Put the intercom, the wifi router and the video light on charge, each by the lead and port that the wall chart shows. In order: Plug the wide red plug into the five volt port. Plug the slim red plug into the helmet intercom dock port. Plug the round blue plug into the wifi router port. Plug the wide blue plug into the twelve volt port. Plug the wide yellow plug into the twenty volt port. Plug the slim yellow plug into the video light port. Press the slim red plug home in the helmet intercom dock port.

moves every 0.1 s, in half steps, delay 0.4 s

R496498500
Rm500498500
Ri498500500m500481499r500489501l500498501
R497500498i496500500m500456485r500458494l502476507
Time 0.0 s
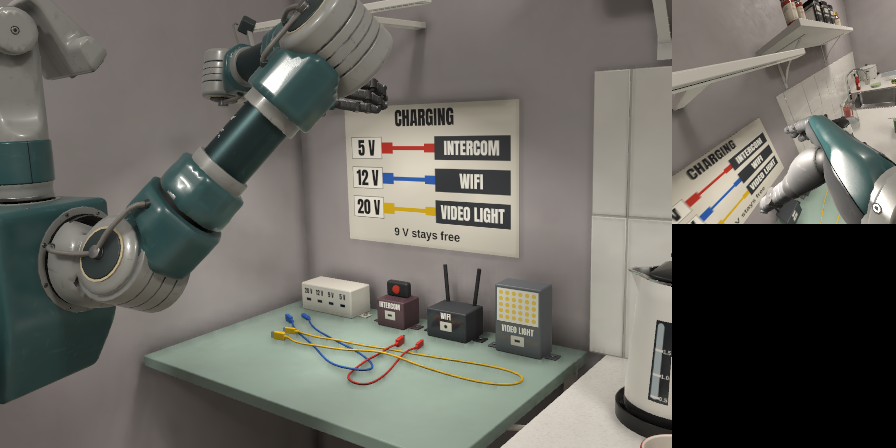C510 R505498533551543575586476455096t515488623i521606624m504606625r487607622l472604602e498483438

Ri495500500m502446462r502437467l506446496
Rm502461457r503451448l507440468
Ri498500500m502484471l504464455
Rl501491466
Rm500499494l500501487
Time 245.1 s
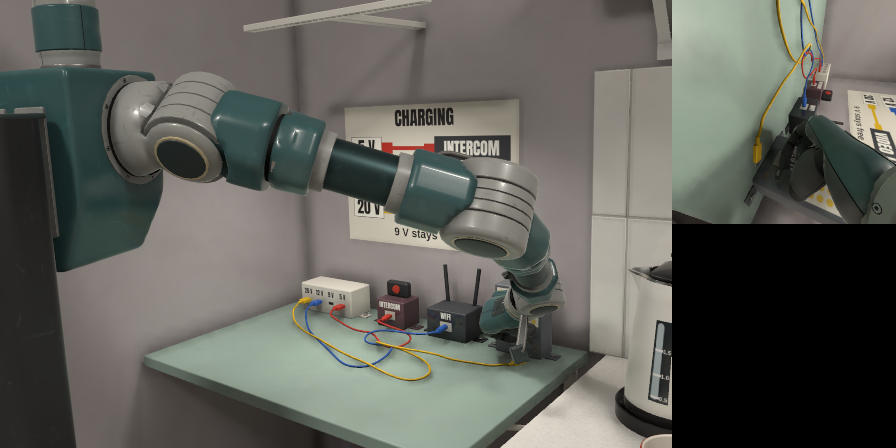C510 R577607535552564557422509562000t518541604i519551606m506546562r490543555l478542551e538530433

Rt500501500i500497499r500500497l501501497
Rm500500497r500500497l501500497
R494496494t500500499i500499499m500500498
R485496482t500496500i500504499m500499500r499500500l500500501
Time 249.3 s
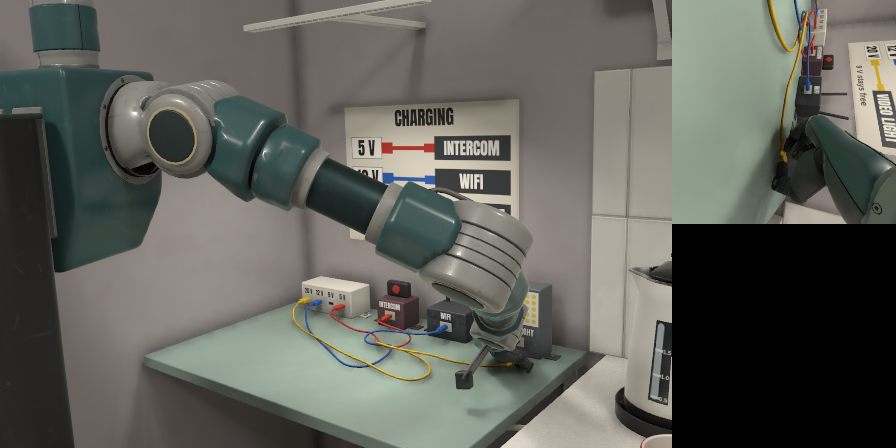C510 R574614527566565537455495589006t517531606i518561608m506543574r490540566l479539560e532541420

R498502499t501503498i501496497m500500497r500500497l500500497
Ri501495498l501500497
R497502498t501503499m500500497r500500497
Rm500500497r500500497l501501498
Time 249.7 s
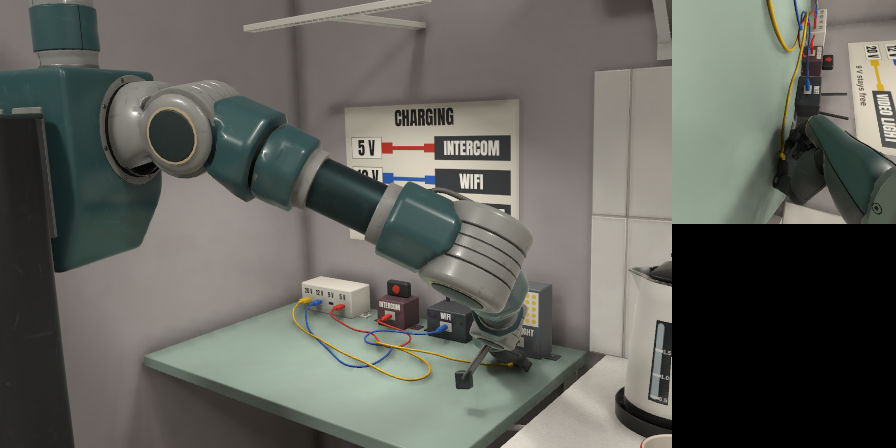C510 R574613527566565538455494589002t517533606i519557608m506543574r490540566l479539560e532541420

R497504498m500500497l500500498
Rm500500497r500500497l500500498
Rm500500497r500500497l500500498
hold
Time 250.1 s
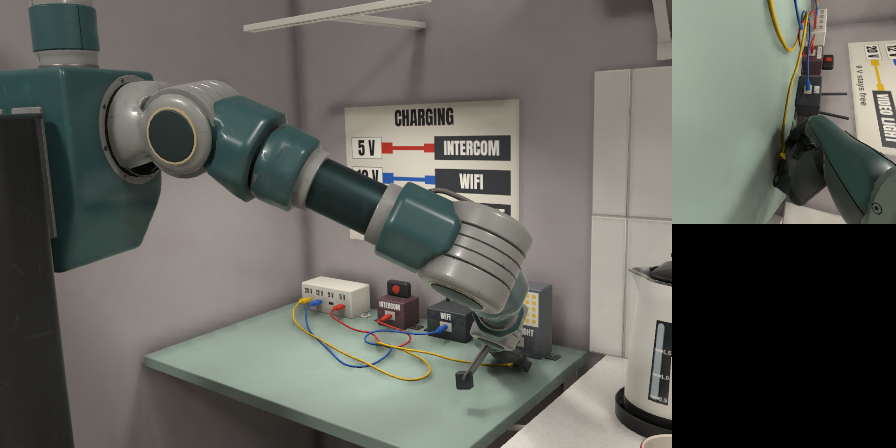C510 R574614527566565538455494589002t517534606i519557608m506543571r490540563l479539557e532541421

Rm500500497r500501498l500501498
hold
hold
R493484496t501504498i501494497m500501498r499501499l500501499
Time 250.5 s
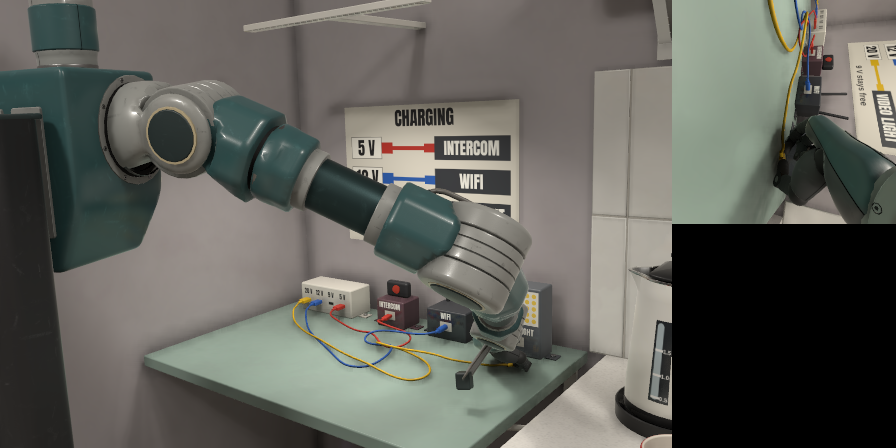C510 R574614527566565538455494589002t517534606i519557608m507544567r490540559l479540554e532541421

R484472491t501506497i501492496
R464466479501496498500m500501499r500501499l500501499
R441478466501494498500t501505498i501493498r500501499
R428484460499492497500t500503498i501495498
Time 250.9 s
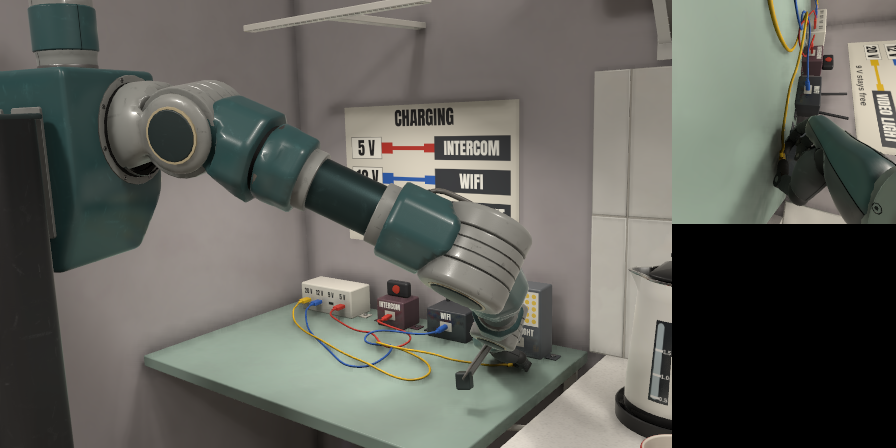C510 R574614527566565538455494589002t517534606i519557608m507544564r490541558l479541552e532541421

R427490462499492497500t500504498m500500501
R423492469499490497500t500505497i501494497
R422496475501490498500t500506497r500501500
R420496483500490500500t500505497m500500499
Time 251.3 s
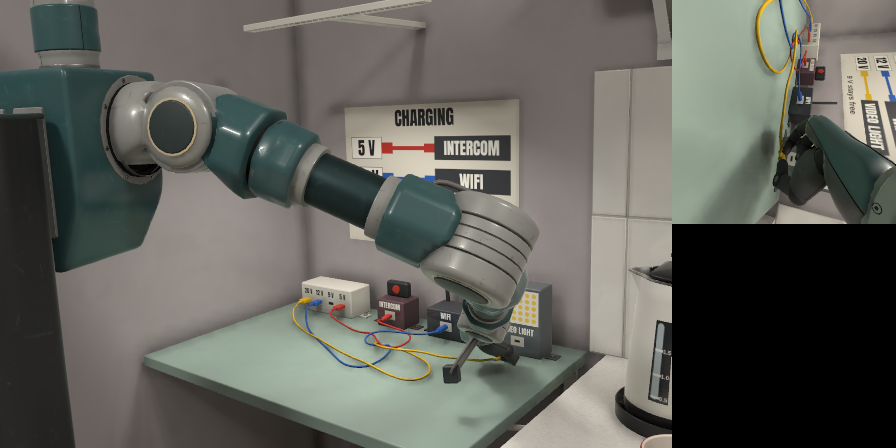C510 R565609522565565540452494588002t518534607i519557608m507545563r490542556l478542551e531538414

R418498486500490500500t500503498i501496498
R417498491500488500500m500500501r500500501l500500501
R417500491500488500500r500499501
R418502494500488500500l501499501
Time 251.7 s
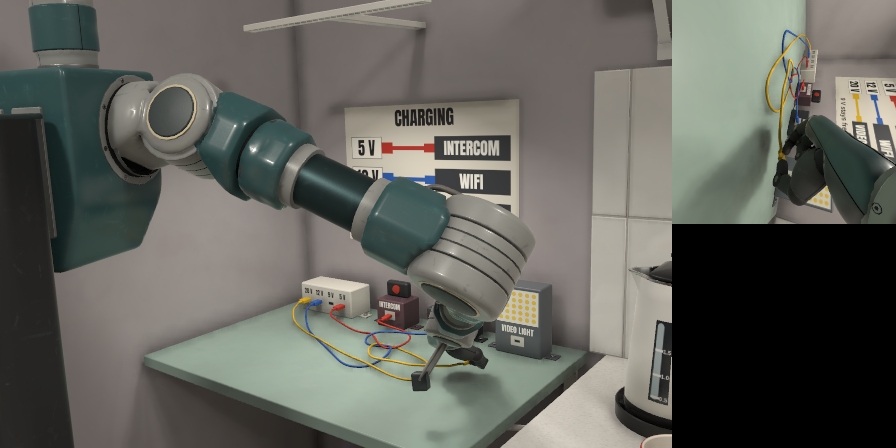C510 R550608517563564544446495584002t518534607i519557608m507545564r490543556l478542551e527538405

R420504497500488500500
R427510506501488498500
R440512511501490498500
R453512512501492498500
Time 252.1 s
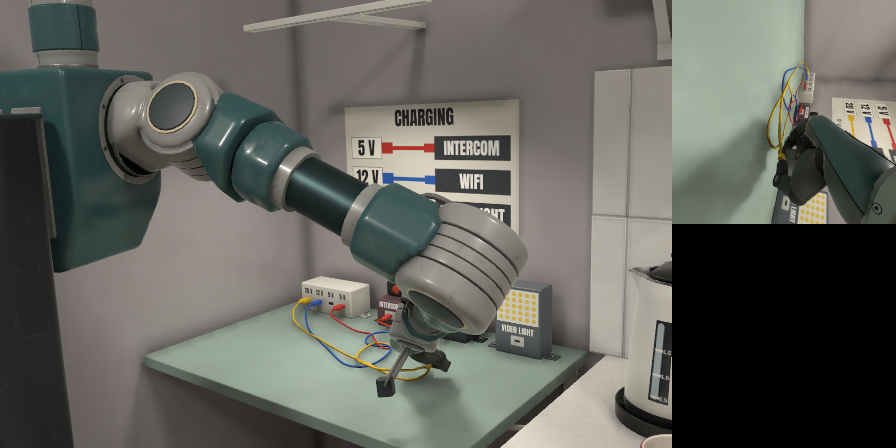C510 R533607515559564549440495579002t518534607i519557608m506545564r490542557l478542552e524539400

R466508510
hold
R492502502500498500500
hold
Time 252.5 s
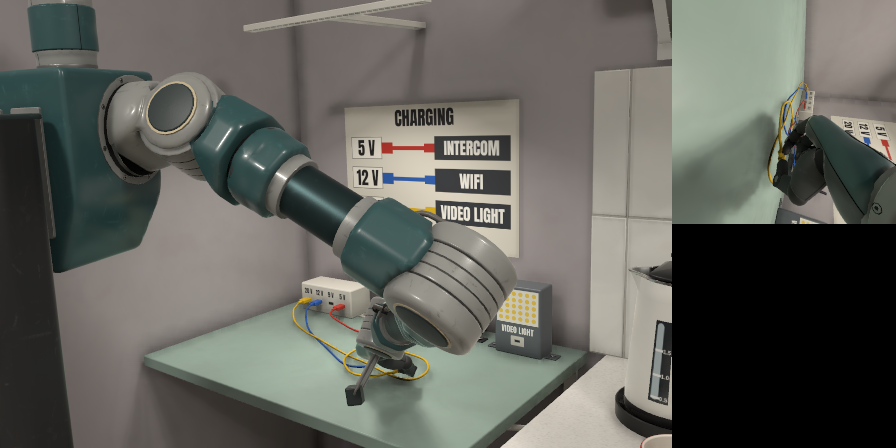C510 R520610516556563553434496575002t518534607i519557608m506545564r490542557l479541552e522543400

hold
hold
hold
R498506499
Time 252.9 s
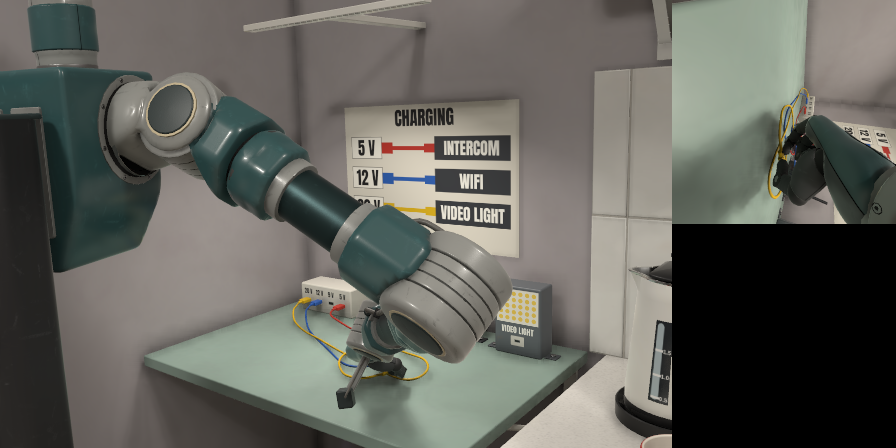C510 R517611517555563555432496574002t518534607i519557608m506545564r490542557l479541552e521546401

R498512499
R498514499
R497508501
R497504501
R497502501
hold
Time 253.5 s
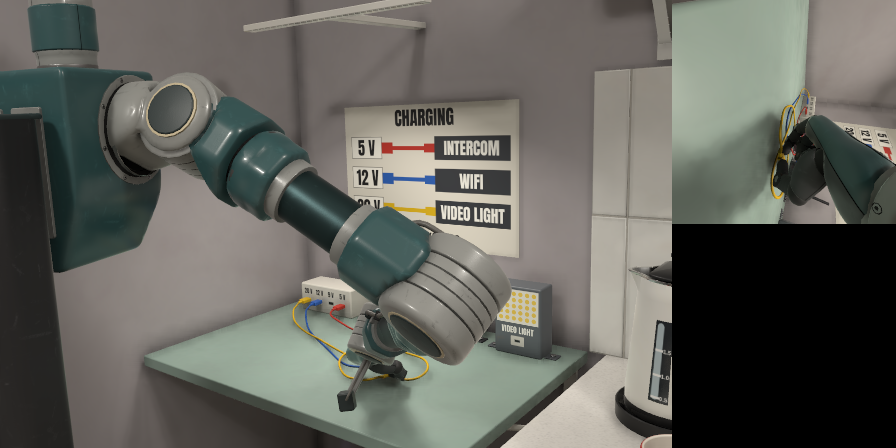C510 R517612517555563554432496574002t518534607i519557608m506545564r490542557l479541552e520547401

hold
hold
hold
hold
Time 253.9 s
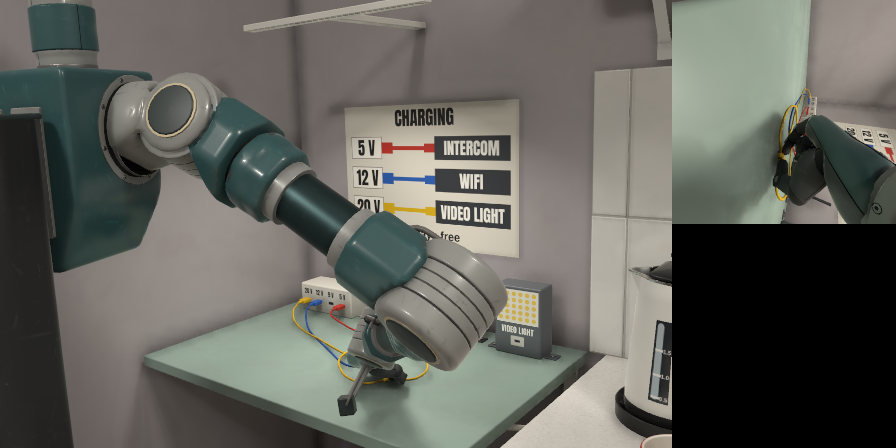C510 R517613517555563555432496573002t518534607i519557608m506545564r490542557l479541552e520548401

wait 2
R497502501m500499501r500500501l500500501
R497506501t500502498i500497498m500499502
R497508501m500500502r500500502l500500502
R498508499i500497499m500500502
Rr500499501
hold
